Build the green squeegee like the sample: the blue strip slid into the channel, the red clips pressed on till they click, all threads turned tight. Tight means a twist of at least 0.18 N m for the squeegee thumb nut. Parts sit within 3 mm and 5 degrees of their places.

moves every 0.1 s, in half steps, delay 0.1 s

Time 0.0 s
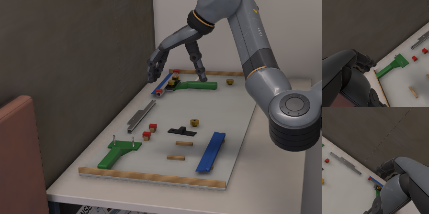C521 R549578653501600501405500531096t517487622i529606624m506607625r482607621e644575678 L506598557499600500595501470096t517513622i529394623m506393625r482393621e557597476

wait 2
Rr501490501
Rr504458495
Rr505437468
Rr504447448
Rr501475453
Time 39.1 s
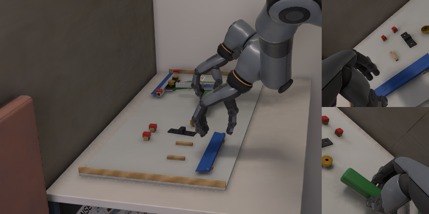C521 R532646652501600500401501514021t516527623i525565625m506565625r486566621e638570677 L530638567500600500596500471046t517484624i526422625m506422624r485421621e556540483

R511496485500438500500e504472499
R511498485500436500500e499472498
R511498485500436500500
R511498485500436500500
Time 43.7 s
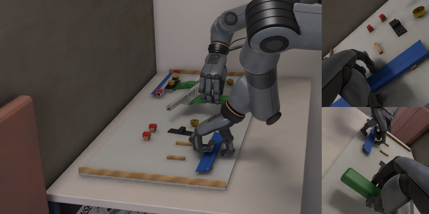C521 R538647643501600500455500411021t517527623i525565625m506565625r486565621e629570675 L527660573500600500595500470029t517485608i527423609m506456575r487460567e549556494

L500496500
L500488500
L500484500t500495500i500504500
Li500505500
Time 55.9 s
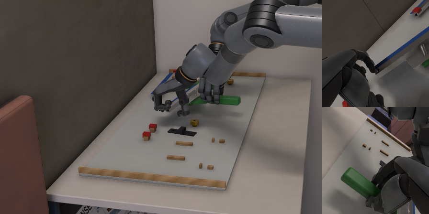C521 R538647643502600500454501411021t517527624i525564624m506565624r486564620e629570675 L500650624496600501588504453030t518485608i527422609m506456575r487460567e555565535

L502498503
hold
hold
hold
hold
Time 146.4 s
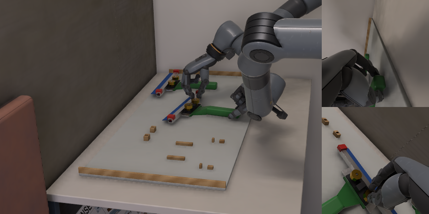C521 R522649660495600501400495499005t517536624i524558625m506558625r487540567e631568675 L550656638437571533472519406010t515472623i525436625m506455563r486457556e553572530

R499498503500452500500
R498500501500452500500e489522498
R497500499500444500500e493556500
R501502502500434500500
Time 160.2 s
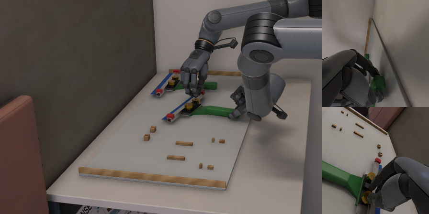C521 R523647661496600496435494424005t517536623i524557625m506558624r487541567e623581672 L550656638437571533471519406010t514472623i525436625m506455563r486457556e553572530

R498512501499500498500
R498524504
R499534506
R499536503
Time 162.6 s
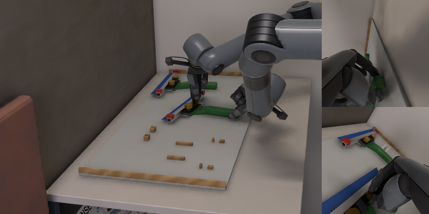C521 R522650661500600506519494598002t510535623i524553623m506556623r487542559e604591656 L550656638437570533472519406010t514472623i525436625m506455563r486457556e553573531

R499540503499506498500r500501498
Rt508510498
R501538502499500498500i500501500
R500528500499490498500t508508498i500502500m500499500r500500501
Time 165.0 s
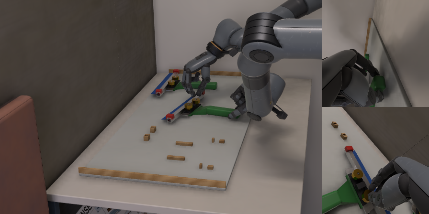C521 R523648661495600499401495487003t517538623i524557624m506557624r487540566e633571676 L550656638437571533471518406010t514472623i525436625m506455563r486457556e553572530

R497500502501444502500
R497500499500440500500e481540494 Le502504503
R500500500500438500500
R503502501500440500500
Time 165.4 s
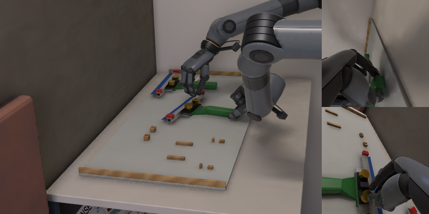C521 R523647661496600497419495442005t517536624i524557624m506558625r487540567e628576674 L550656638437571533471518406010t514472623i525436625m506455563r486457556e553572530

R500500500500448500500
R499502498500468500500
hold
hold
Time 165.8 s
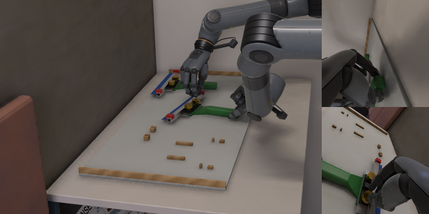C521 R523647661496600496436494423005t517536624i524557624m506558625r487540567e623580672 L550656638438571533471519406010t514472623i525436625m506455563r486457556e553572530

hold
R498516504
R498532504
R499538503
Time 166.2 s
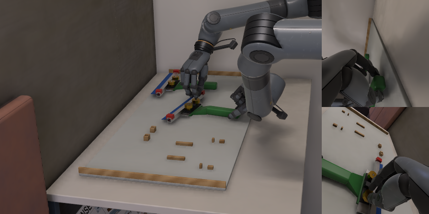C521 R523650661496600496436495423005t517536624i524557624m506558625r487540567e622581672 L550656638437571533471518406010t514472623i525436625m506455563r486457556e553572530

R499536503500506500500
R499538503501536497500
R499538503499568496500e539470522
R501538504499570496500i500503501e531456517
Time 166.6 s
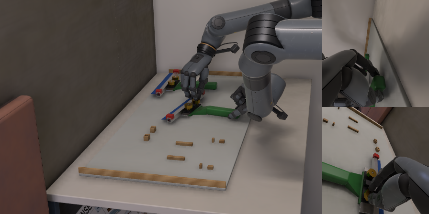C521 R523650661495600497423494437004t516536623i524555624m506557624r487540567e624581672 L550656638437570533471518406010t514472623i525436625m506455563r486457556e553573530

R502538503499558498500
R504538502498552497500i500506502
R504538499498550497500
R503540498498556497500t504499501i501507503
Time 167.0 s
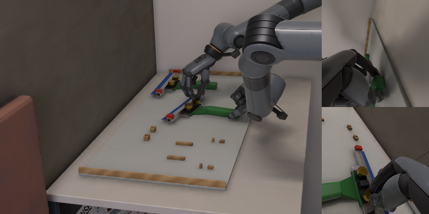C521 R522650661493600500402494480002t513537623i524554623m506557624r487540567e631571675 L550656638437570533471519406010t514472623i525436625m506455563r486457556e553573530

R503538498498562497500t505499501i501508503m500501502e525580505 Le501498504
R502538499498568497500i501510503m500500501
R503538501496580498500t507499501i501511503
R499538498498590497500t508498501i501512503m500499499
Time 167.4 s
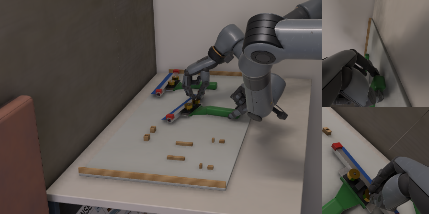C521 R522650662494600502403493524002t512537623i524553623m506558625r487540567e634581676 L550656638437570533472518406010t514472623i525436625m506455563r486457556e553573530

R496538498498592497500i501512504
R497538495498582497500i501513504e446542471
R497538495498548497500t512498502i501515505
R497538495t514498502i501516505
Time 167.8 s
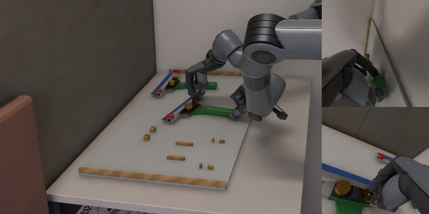C521 R523650662495600505435493576002t510536623i524552623m506557624r487540567e626590672 L550656638437570533471518406010t514472623i525436625m506455563r486457556e553573530

Rt515498502i502518505
R497538495t516498501i502519504 L500510500
R497534495498498497500t517496501i502521504m500502500
R497524495498488497500t518496501i502522504 L501510502
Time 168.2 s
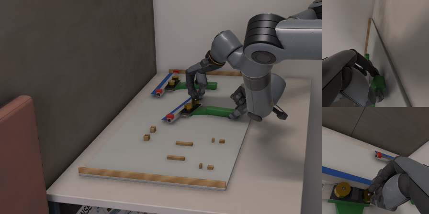C521 R523650662495600505435493576003t512536623i524554623m506557624r487540567e625590672 L550656638437570533471518406010t514472623i525436625m506455563r486457556e553573530

R496510498498480497500i501516503
R496494498499478498500t509497501i499493499
R497482499500482500500t504497500i499487497
R498482501t495500500i499487497
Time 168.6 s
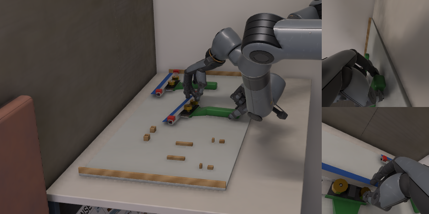C521 R522649661496600504425495566015t528533624i525569627m506559625r487540567e628588673 L550656638437571533472518406010t515472623i525436625m506455563r486457556e553572530

R499492503t491501499 L500510500
Rt490502500
R499502503
R500500500500496500500t497502500i500498500m500498500
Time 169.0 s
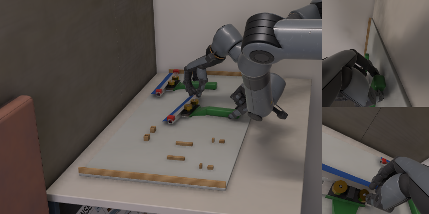C521 R522647661496600504424494565009t518534624i525560624m506559625r487540567e629586674 L550656638437571532472518406010t515472623i525436625m506455563r486457556e553572530

R497494495500478500500t499504499r500500499
R493490490500458500500t500501500i500500501m500499500
R491494484500438500500t500501500i500499500e518476509
R490500478500424500500e513470508 L500510500
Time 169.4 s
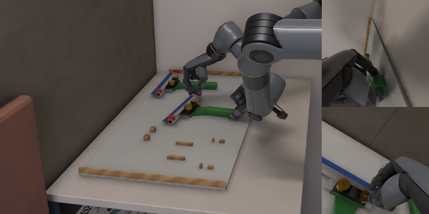C521 R521646658495600502408495539006t517536624i525559625m506558625r487540566e632583675 L550656638437571532472518406010t515472623i525436625m506455563r486457556e553572530

R487502477498420501500r500500501
R485504479498420501500
R485502481500426500500e477468494
R488502482500432500500e472476490
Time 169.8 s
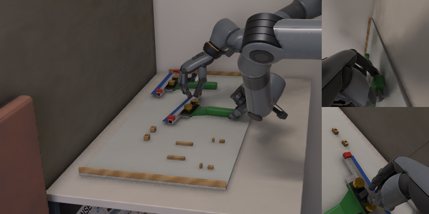C521 R519646654495600499402495481005t517536624i524558625m506558625r487540567e630577675 L550656638437571533472518406010t515472623i525436625m506455563r486457556e553572530

R488502482501432502500
R489502481500430500500
R491502480498434501500
R491502484498446501500
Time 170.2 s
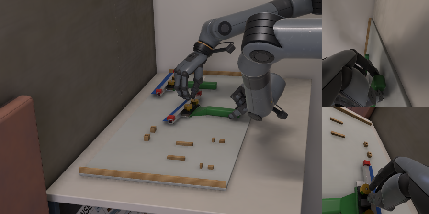C521 R516646649495600497424494436005t517536624i524558625m506558625r487540567e622580671 L550656638437571533472518406010t515472623i525435625m506455563r486457556e553572530

R495502489500464500500
R497500495500482500500
hold
Lt506472489
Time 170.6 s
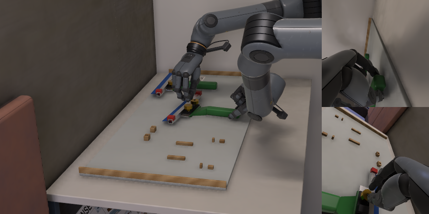C521 R516646648496600496436494424005t517536624i524558625m506558625r487540567e617582669 L550656638437571533472518406010t515472623i525435625m506455563r486457556e553572530

hold
R498508501
R498516497
R499524496
R499526498
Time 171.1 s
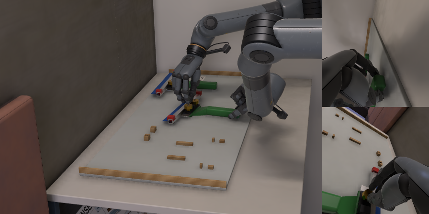C521 R516649647496600496435494424005t517536624i524558625m506558625r487540567e617584668 L550656638437571533472518406010t515472623i525435626m506455563r486457556e553572530

R498522501502512499500e502498503
R498518501501536497500e517474515
R499518503501554497500 L499510498
R499518503499560498500i500501501 L499510498497502499500
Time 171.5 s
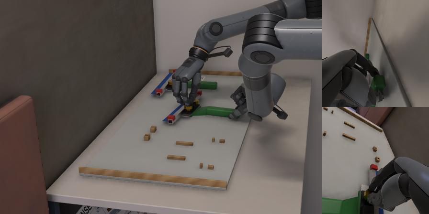C521 R515650647496600497419495441005t517536624i524557624m506558624r487540567e620579671 L550656638437571533472519406010t515472623i525435626m506455563r486457556e553573530

R499518503499560498500
R501518502499556498500i500502501e515480507
R500518500499554498500
R500520500499554498500
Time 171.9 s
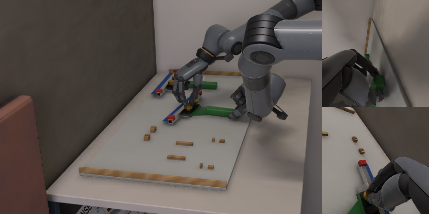C521 R515649647495600499403495475005t517536624i524556624m506558624r487540567e623574673 L550656638437570533471519406010t515472623i525435626m506455563r486457556e553573530

R500520500499562498500i500504501
R497520499501580497500m500500501 Lt505472490
R497520499501598497500e473544482
R496520501499608498500i500505501e446540467
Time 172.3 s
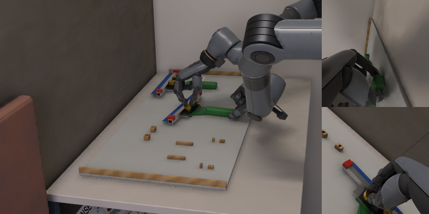C521 R515649647495600502408495538005t516535624i524556624m506557624r487540567e622582671 L550656638437570533471518406010t515472623i525435626m506455563r486457556e553573530

R496520501499614498500e428538452
R497520502501618497500t501502499
R497520502501618497500i500499500m500502501
R496520501501616497500t502504499i500498499
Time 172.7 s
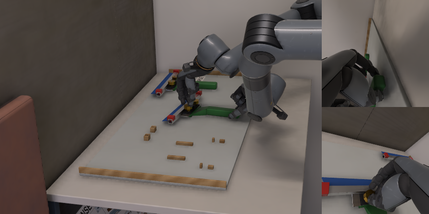C521 R515649647498600505470495595008t515533624i525560625m506556624r487540567e605590659 L550656638437570533471519406010t515472623i525435626m506455563r486457556e553573530

R496518501501608497500t503503499i500499499m500505502e425522406
R496508501501568497500m500505502e454506437
R497498502500516500500t504502499i500501500m500505502
R498496504501456502500t504501500m500504502
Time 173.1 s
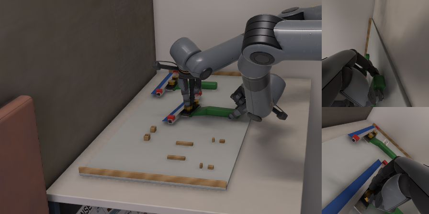C521 R515649647501600505519495598007t517535623i525559624m506559625r487540567e596592647 L550656638437570533471519406010t515472623i525435626m506455563r486457556e553573530

R499498503501408502500t501499500i500499500m500500501
R503500501499388503500t499501500m500497499r500500499e578472589
R503500498498384501500t498500501
R503500498500384500500t499501500m500497498
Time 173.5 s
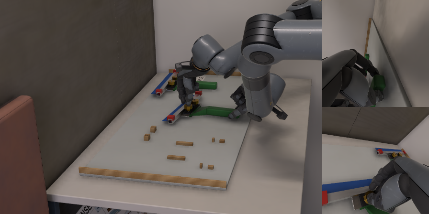C521 R515649647497600504445495583006t517536623i525558624m506559625r487540566e611587664 L550656638437570533471519406010t515472623i525435626m506455563r486457556e553573530

R502500499500382500500t500505498i500498499m500496498r500500498e579464555
R501500502498386501500t500501500i500501500m500499500r500500501
R501498502497390502500t500504499i500499500m500498500r500500499e540452526
R501500502497410502500t500506498i500497499m500498499r500500497 Le503494508
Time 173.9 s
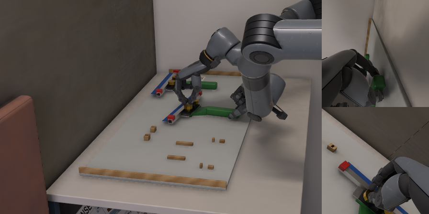C521 R516649646496600501401496512002t517538623i525558624m506556624r487540566e624578673 L550656638437570533471519406010t515472623i525435626m506455563r486457556e553573530

R498496504498434504500t501507498m500497499r500500497
R498498504499444503500t499496502i500501501m500502501r500500502
R499500506500446500500i500502501
R498500504500444500500
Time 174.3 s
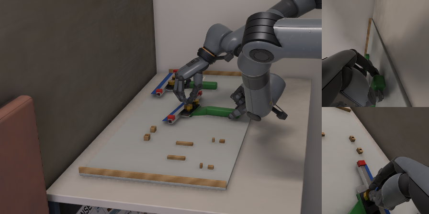C521 R516649647495600498406495465001t517539623i524557624m506556624r487540566e623572672 L550656638437570533471519406010t515472623i525435626m506455563r486457556e553572531

R497500499500442500500e475516488
R500502500500440500500
R499500498500442500500
R500512500500460500500
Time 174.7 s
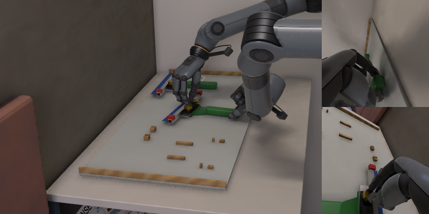C521 R516649647496600496430495429004t516537624i524558624m506557625r487540567e617578669 L550656638437571533471519406010t515472623i525435626m506455563r486457556e553572531

R500522500500486500500
R498520501500516500500
R499518503501542497500e525476515
R499518503501554497500t501499499e523458516
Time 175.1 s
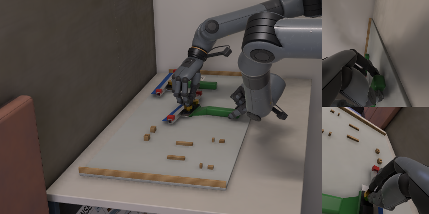C521 R515650647496600497425495434004t516537624i524558624m506557624r487540567e618577670 L550656638437570533471519406010t515472623i525435626m506455563r486457556e553572531

R499518503499556498500e516450509
R501518502499552498500m500501501e507454503
R501518502499550498500e502462499
R503518501499546498500e503486501
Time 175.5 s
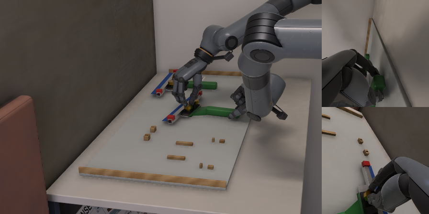C521 R515650647495600499405495469005t517535623i524558624m506556624r487540567e620566671 L550656638437570533471519406010t515472623i525435626m506455563r486457556e553572531

R503518501497542499500m500503502
R502518499497544499500t500501501
R502518499499554498500
R502518499499578498500t501502501
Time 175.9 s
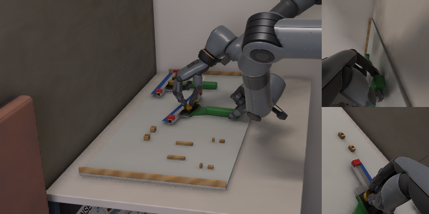C521 R515650647495600501400495504005t516536624i524558624m506557624r487540567e622571672 L550656638437570533471519406010t515472623i525435626m506455563r486457556e553572531

R499520498497598499500m500503502e467540484
R497520499497610499500m500503502e444532468
R497520499499614498500e429534454
R497520499499616498500m500504502e419540439
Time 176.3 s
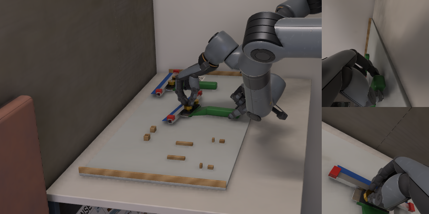C521 R515649647496600504433495574005t516536624i524558624m506557624r487540567e612577666 L550656638437570533471519406010t515472623i525435626m506455563r486457556e553572531

R496520501499618498500e417538426
R496520501502618499500t502501499e417536411
R496520501502604499500
R497520499500562500500t503502499m500504502
